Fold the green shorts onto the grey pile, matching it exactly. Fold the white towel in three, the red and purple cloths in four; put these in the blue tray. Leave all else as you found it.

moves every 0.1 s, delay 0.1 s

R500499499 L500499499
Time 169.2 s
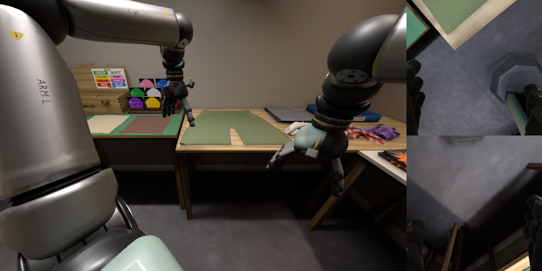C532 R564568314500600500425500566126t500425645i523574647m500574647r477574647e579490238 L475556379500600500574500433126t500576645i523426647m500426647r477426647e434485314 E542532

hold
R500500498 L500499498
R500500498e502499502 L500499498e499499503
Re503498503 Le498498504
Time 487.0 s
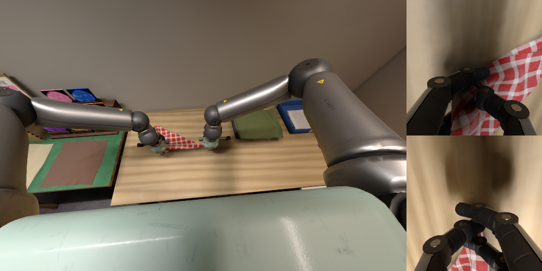C558 R507668343498597526509526404000t500504640i523488640m500516652r477487640e569555329 L443671338498596526492474596001t500502641i523499644m500483648r477498644e388555302 E495558

Lt500533504m500486498r500470502
Lt500521501m500491499r500484500
Lt500510500r500494500
Lt500503500m500499500
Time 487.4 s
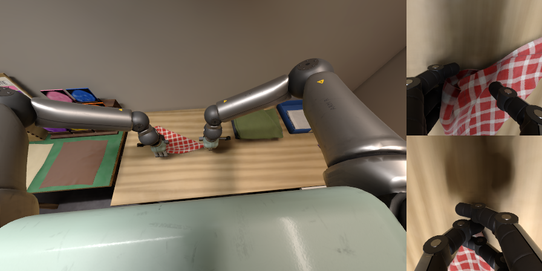C558 R507668343498597526509526404000t500504640i523488640m500516652r477487640e569555329 L443671338498596526492474596042t500531645i523472647m500471646r477470646e388555302 E495558

hold
hold
hold
hold
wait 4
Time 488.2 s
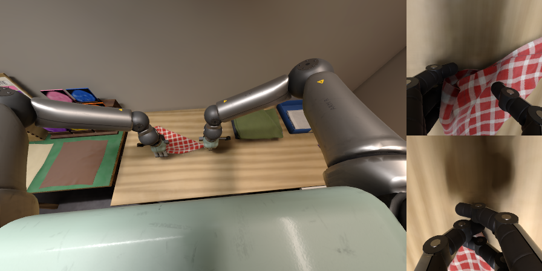C558 R507668343498597526509526404000t500504640i523488640m500516652r477487640e569555329 L443671338498596526492474596043t500531645i523471647m500471646r477471647e388555302 E495558

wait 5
L490498496499500500500t500502500i500498500m500498500r500498500
L480498493t500505500i500494500m500495500r500495500e482500486
L475498491499499500500t500506500i500493500m500494500r500494500e477505480
L475497490498499500500r500495500e478503480
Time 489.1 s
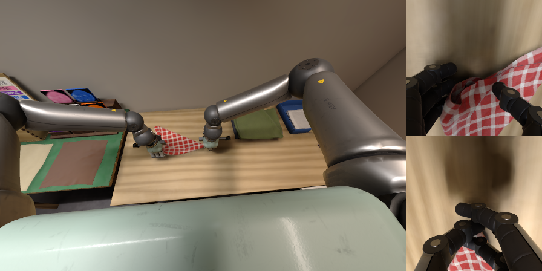C558 R507668343498597526509526404000t500505640i523488640m500516652r477487640e569555329 L436670336498597525491475596050t500534645i523467647m500467646r477467647e381555296 E495558

L482489490496500500500
L490482490494500500500
L493479491493500500500
L494479490493500500500
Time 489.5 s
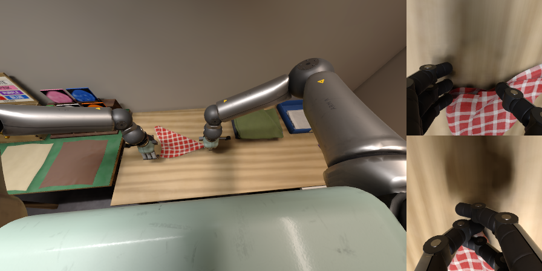C558 R507668343498597526509526404000t500504640i523488640m500516652r477487640e569555329 L430664332499598517491483598054t500537645i523464647m500465646r477464647e376551292 E495558

L499480490494500500500
L504480492496500500500
L507480493496500500500
L507480493496500500500
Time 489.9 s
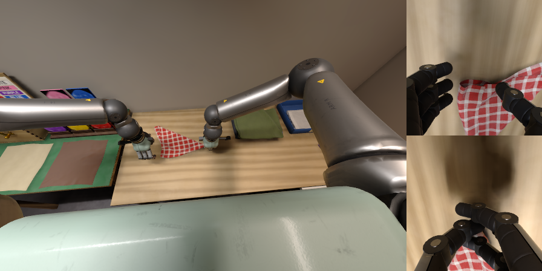C558 R507668343498597526509526404000t500505640i523488640m500516652r477487640e569555329 L431655328499599510491490599055t500537645i523464647m500465646r477464647e376546291 E495558

L507480492496500500500
L507481493496500500500
L504489495
L502496498
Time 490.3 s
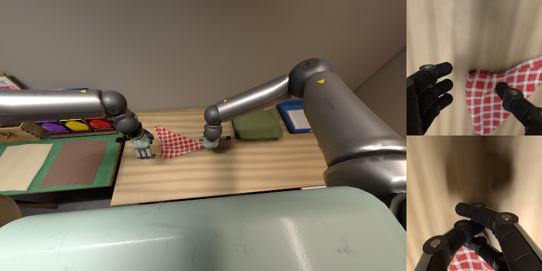C558 R507668343498597526509526404000t500504640i523488640m500516652r477487640e569555329 L433648326499600505491495599055t500537645i523464647m500465646r477464647e376543292 E495558

hold
hold
hold
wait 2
L501499498
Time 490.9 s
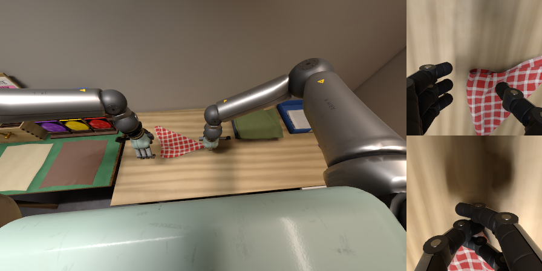C558 R507668343498597526509526404000t500504640i523488640m500516652r477487640e569555329 L433648326499600505491495599055t500537645i523464647m500465646r477464647e376543292 E495558

hold
L501499499
hold
hold
L509508510502500500500e509503510
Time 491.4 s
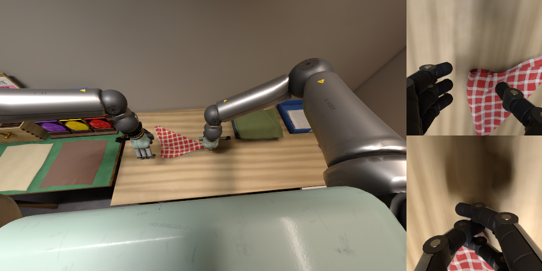C558 R507668343498597526509526404000t500504640i523488640m500516652r477487640e569555329 L433648326499600505491495599055t500537645i523464647m500465646r477464647e376543292 E495558

L517517521504500500500e518508519
L520521526505500501500e523511522
L521521526506500501500
L520520525506500500500
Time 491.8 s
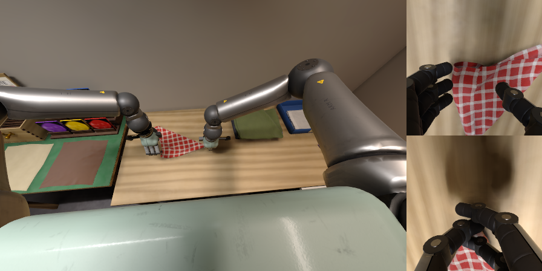C558 R507668343498597525509526404000t500504640i523488640m500516652r477487640e569555329 L441657336499599512491488599055t500537645i523464647m500465646r477464647e385547300 E495558

L518518523506500500500
L513518515
L508516508
L505515505501500500500
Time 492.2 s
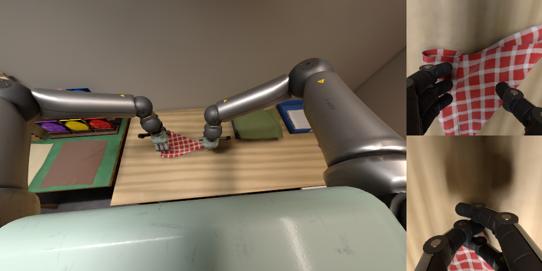C558 R507668343498597526509526404000t500505640i523488640m500516652r477487640e569555329 L446665344498599516491484598055t500537645i523464647m500465646r477464647e392553305 E495558

L504514504
L503511501
L501507499
L500505498
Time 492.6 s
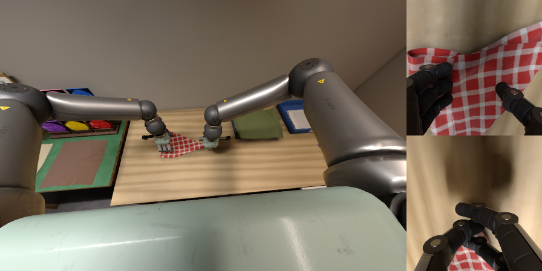C558 R507668343498597526509526404000t500504640i523488640m500516652r477487640e569555329 L447670345498599517491483598055t500537645i523464647m500465646r477464647e394557306 E495558

L500504498
hold
hold
hold
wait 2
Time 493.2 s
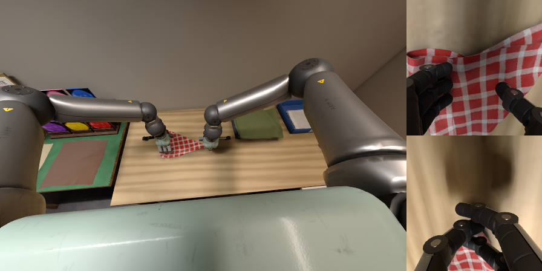C558 R507668343498597526509526404000t500505640i523488640m500516652r477487640e569555329 L447672345498599517491483598055t500537645i523464647m500465646r477464647e394557306 E495558

L500499500
hold
hold
hold
L501499494
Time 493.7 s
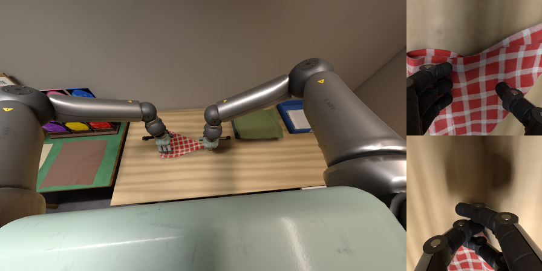C558 R507668343498597526509526404000t500504640i523488640m500516652r477487640e569555329 L447672345498599517491483598055t500537645i523464647m500465646r477464647e394557306 E495558

L502499489
L503499487
L503499487
L503500487
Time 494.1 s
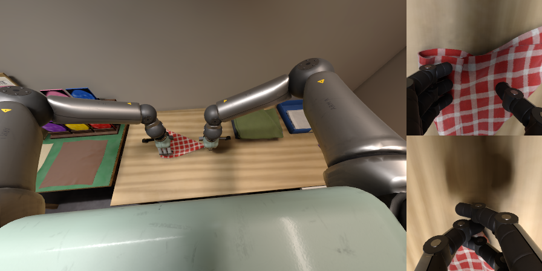C558 R507668343498597526509526404000t500504640i523488640m500516652r477487640e569555329 L448672340498598517491483598055t500537645i523464647m500465646r477464647e393558305 E495558

L503500487
L504499487
L504499487e499500500
L503499487e500500500
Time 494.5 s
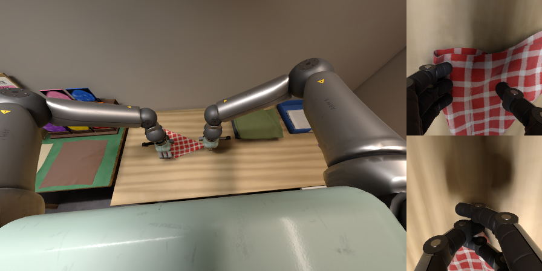C558 R507668343498597526509526404000t500505640i523488640m500516652r477487640e569555329 L450672335499598517491483598055t500537645i523464647m500465646r477464647e392558305 E495558

L502499488e499499500
L502500492500501500500
hold
hold
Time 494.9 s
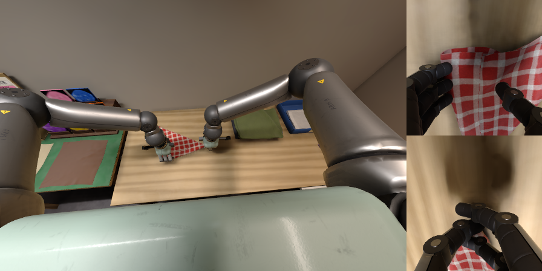C558 R507668343498597526509526404000t500504640i523488640m500516652r477487640e569555329 L450672332499598517492483598055t500537645i523464647m500465646r477464647e392558305 E495558

hold
L497496495494499499500
L495493492489499499500
L493491491486500499500
L494492491486500499500
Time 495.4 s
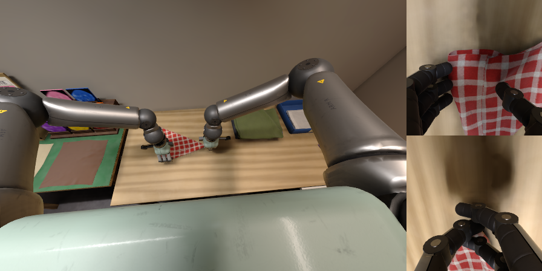C558 R507668343498597526509526404000t500505640i523488640m500516652r477487640e569555329 L449670330500600507491493599055t500537645i523464647m500465646r477464647e391556304 E495558

L494495492487499499500
L495499491488500499500
L495501491488500499500
L495502492489500500500
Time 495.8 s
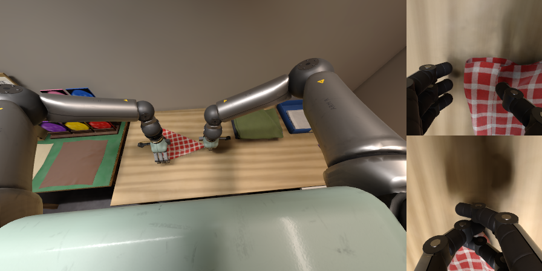C558 R507668343498597526509526404000t500505640i523488640m500516652r477487640e569555329 L446669326502599488491513599055t500537645i523464647m500465646r477464647e392556305 E495558

L497503495493500500500
L499504497
L500505498
R500499499 L501505499
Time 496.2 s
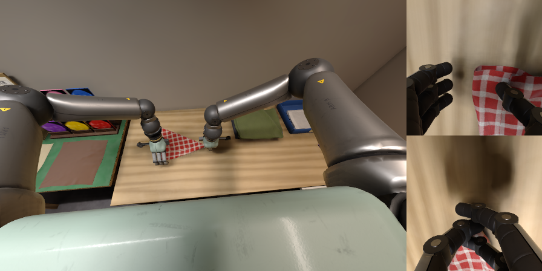C558 R507668343498597526509526404000t500504640i523488640m500516652r477487640e569555329 L445671324502598479491521597055t500537645i523464647m500465646r477464647e394558306 E495558

hold
hold
hold
hold
L500500498
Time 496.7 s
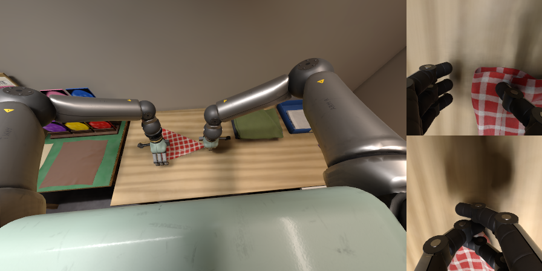C558 R507668343498597526509526404000t500505640i523488640m500516652r477487640e569555329 L445672324502598479491521597055t500537645i523464647m500465646r477464647e394558306 E495558

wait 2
L501500499
hold
L500500499
L500500499t500501500
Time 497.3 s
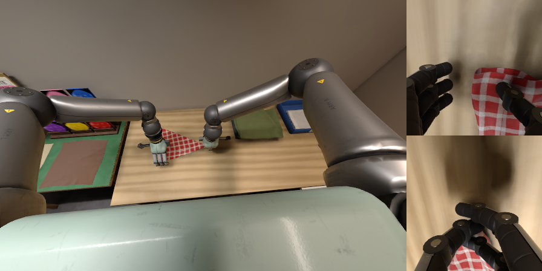C558 R507668343498597526509526404000t500504640i523488640m500516652r477487640e569555329 L445672324502598479491521597055t500537645i523464647m500465646r477464647e394558306 E495558

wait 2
L501500496
L502500492
L502499489
L502499489
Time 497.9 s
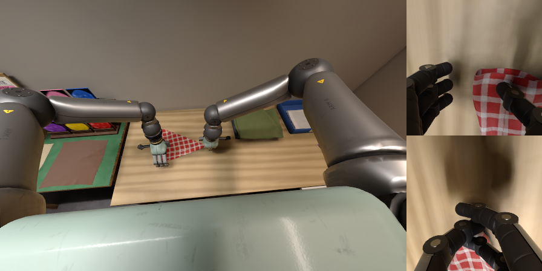C558 R507668343498597526509526404000t500505640i523488640m500516652r477487640e569555329 L445672321502598479491521597056t500538645i523464647m500465646r477464647e393559305 E495558

L502499489
L503498489
L503498488
L502499489
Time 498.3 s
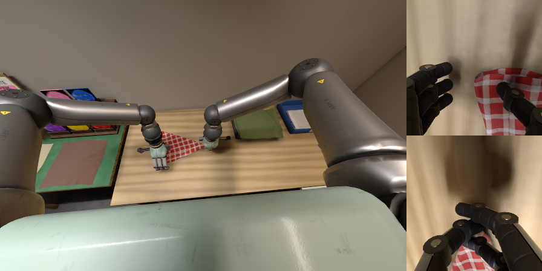C558 R507668343498597526509526404000t500504640i523488640m500516652r477487640e569555329 L446672317502598479491521597056t500538645i523464647m500465646r477464647e392559304 E495558

L502500489
L503500489
L503500488
L502500489
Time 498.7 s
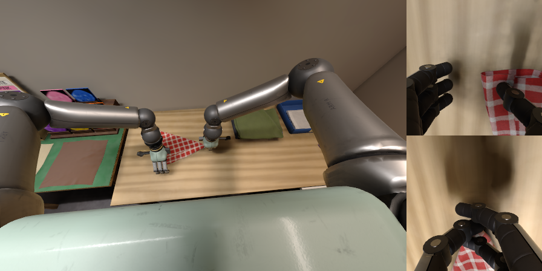C558 R507668343498597526509526404000t500505640i523488640m500516652r477487640e569555329 L447672312502598479491521597056t500538645i523464647m500465646r477464647e391560303 E495558

L502500491
hold
Lt500499500
hold
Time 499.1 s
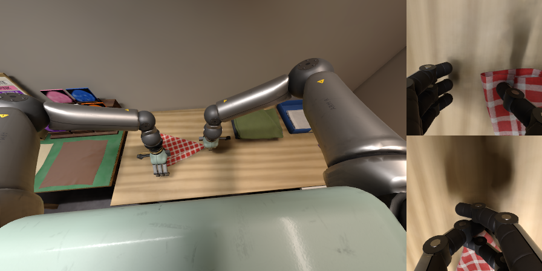C558 R507668343498597526509526404000t500504640i523488640m500516652r477487640e569555329 L448672310502598479491521597056t500538645i523464647m500465646r477464647e390560303 E495558

hold
L500496500501499500500t500497500i500503500m500503500r500503500
L500492500t500493500i500507500m500507500r500507500
L500490501501498500500t500490500i500510500m500510500r500510500
L500491503501497501500t500488500i500512500m500511500r500512500
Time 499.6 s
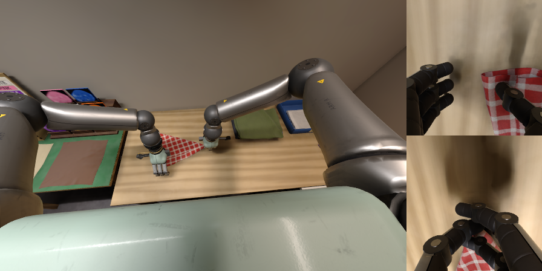C558 R507668343498597526509526404000t500504640i523488640m500516652r477487640e569555329 L448670311502598480490520597048t500534645i523468647m500468646r477468647e389559302 E495558

L501494508502495501500t500488500i500512500m500511500r500512500
L502496513504493501500t500488500i500511500m500511500r500511500
L502498515504492501500t500494498i500503499m500503499r500503499
L502498515504492501500t500499500i500501500m500500501r500501500
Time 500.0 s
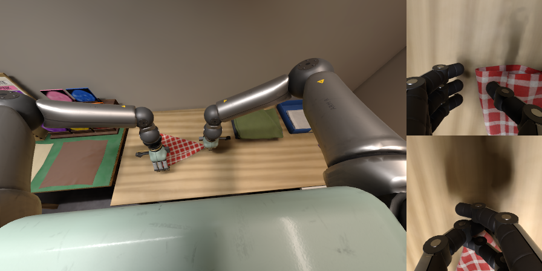C558 R507668343498597526509526404000t500505640i523488640m500516652r477487640e569555329 L448668315503599484481516597023t500522645i523481647m500481646r477481647e389558302 E495558

L502498515504492500500t500498500i500502500m500501500r500502500
L502498515504492500500t500497500i500502500r500502500
L502500513504493501500t500486495i500507498m500507498r500507498
L502502512504494502500t500499500i500502500m500502500r500501500
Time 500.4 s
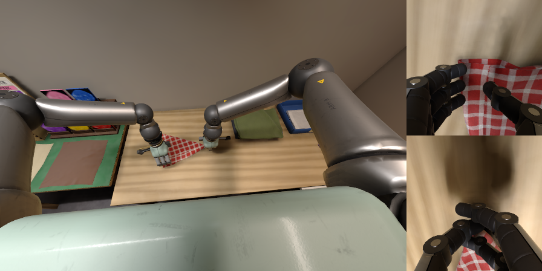C558 R507668343498597526509526404000t500504640i523488640m500516652r477487640e569555329 L448668322503599490470510595019t500519644i523483646m500482646r477483646e390558303 E495558

L502503511503495501500t500496499i500502499m500502499r500502499
L502503510503496501500t500492498i500505499m500505499r500505499
L501504506t500502501i500499500m500499500r500499500
L501506501t500504502i500498501m500499501r500498501
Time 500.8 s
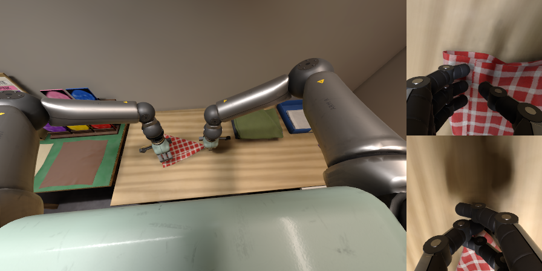C558 R507668343498597526509526404000t500504640i523488640m500516652r477487640e569555329 L449669327502600495463506593007t500511642i523487645m500486645r477487645e391559304 E495558

L500507499
L500507499t500504502
L501504499
L501501499
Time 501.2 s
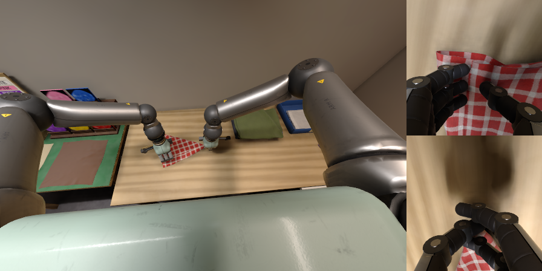C558 R507668343498597526509526404000t500505640i523488640m500516652r477487640e569555329 L449673327502600495463506593015t500517645i523484646m500484646r477484646e392561304 E495558

Lt500501500
L500499499
hold
L500500499
L500501499
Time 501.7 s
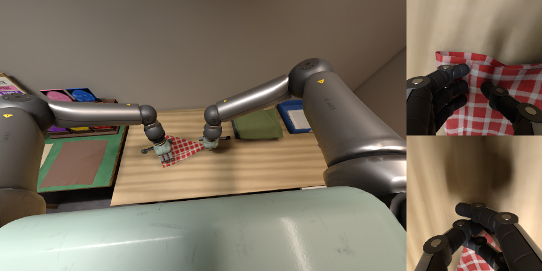C558 R507668343498597526509526404000t500504640i523488640m500516652r477487640e569555329 L449673327502600495463505593016t500518645i523484646m500484646r477484646e392561304 E495558

L500501499
L501501499
L501501499
L500502499
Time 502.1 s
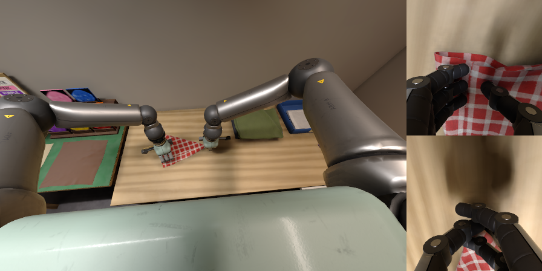C558 R507668343498597526509526404000t500505640i523488640m500516652r477487640e569555329 L449674327502600495463506593016t500518645i523484646m500484646r477484646e392562304 E495558

hold
L501501499
L501501499
L500502499
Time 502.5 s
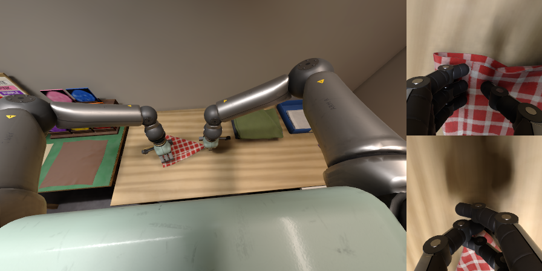C558 R507668343498597526509526404000t500504640i523488640m500516652r477487640e569555329 L449675327502600495463505593015t500517645i523484646m500484646r477484646e392562304 E495558

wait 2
Lt500503501i500497501m500497501r500497501
L501501497t500507501i500493501m500493501r500493501
L501501496t500512500i500488500m500488500r500488500
L501501495t500517500i500483500m500484500r500484500
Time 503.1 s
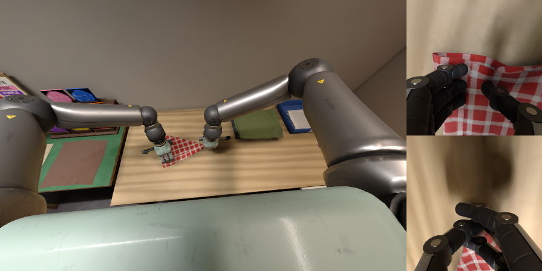C558 R507668343498597526509526404000t500505640i523488640m500516652r477487640e569555329 L449674327502600495463505593023t500520645i523480646m500480647r477480647e392562304 E495558

L501501496t500521499i500480499m500481499r500481499
L501501496t500524499i500480499m500480499r500480499
L502501496t500525498i500484499
L501500496t500523498i500494500m500494500r500494500
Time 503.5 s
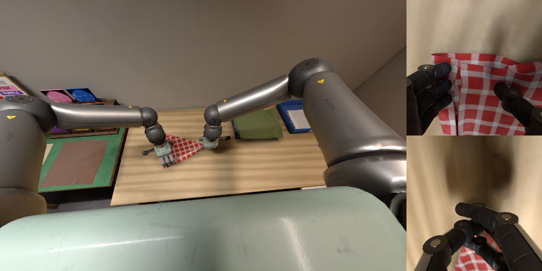C558 R507668343498597526509526404000t500504640i523488640m500516652r477487640e569555330 L450675326502600495463505593065t500541644i523458646m500459646r477459646e392563304 E495558

L501500496t500518499i500500501m500500501r500500501
L501500496t500505501i500501501m500501501r500501501
L502500496t500487502i500504501m500504501r500504501
L502501496t500476501i500507500m500507500r500507500
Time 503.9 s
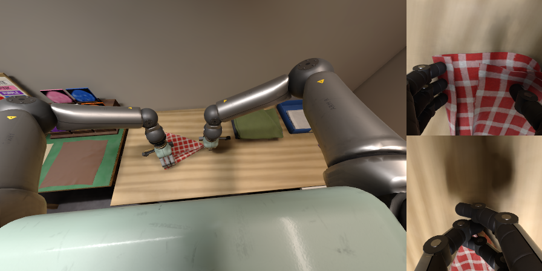C558 R507668343498597526509526404000t500504640i523488640m500516652r477487640e569555329 L450675324502600495463505593077t500553643i523457646m500458647r477458647e392563304 E495558

L502501495500500500500t500469498i500511499m500511499r500511499
L501501495t500475497
L501501495t500484498i500508499m500508499r500508499
L502500496t500493500i500506500m500506500r500506500
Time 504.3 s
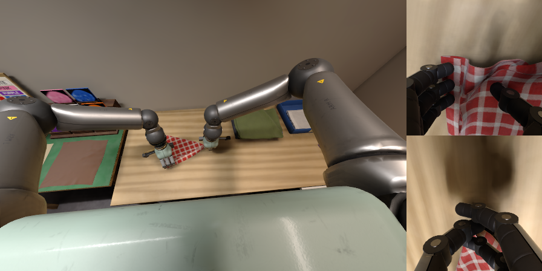C558 R507668343498597526509526404000t500505640i523488640m500516652r477487640e569555329 L451675323502600496463505593039t500525642i523468646m500469646r477469646e392563303 E495558

L502500496t500499501i500505500m500505500r500505500
L502500496
L501501496t500502501
L501501497i500501501r500501501
